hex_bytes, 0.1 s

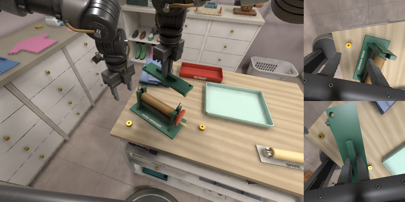R 58 327 425, 0 100 0, 71 0 71, 13. L -116 388 377, -1 100 0, 63 0 78, 62. Base. Camera 589, 0 76 65, 100 0 0

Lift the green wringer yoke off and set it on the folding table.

7FE9288238068068E3FFB7358BB802800800800706800800800
